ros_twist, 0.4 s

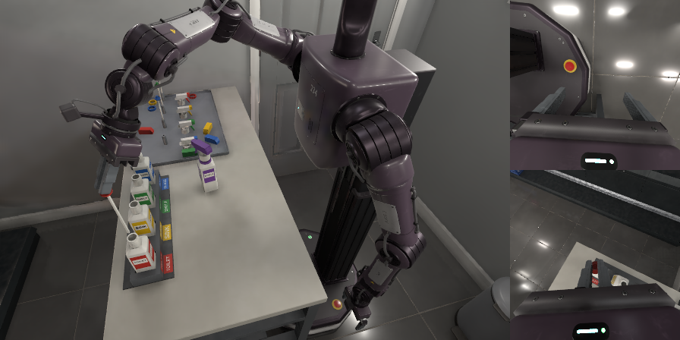R 628 166 1207, 47 31 -83, 56 -83 0, 10. L -58 281 444, -1 0 -100, 0 100 0, 110. Base. Camera 402 613 1625, -14 -71 -69, -98 20 0

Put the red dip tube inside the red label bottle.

right_twist: {linear: {x: -0.001, y: 0.003, z: -0.015}, angular: {x: 0.00, y: -0.01, z: 0.01}}
right_gripper: {position: 0.000}
left_twist: {linear: {x: 0.000, y: -0.001, z: 0.001}, angular: {x: 0.00, y: 0.00, z: 0.00}}
left_gripper: {position: 0.110}
cmd_vel: {linear: {x: 0.000, y: 0.000}, angular: {z: 0.000}}
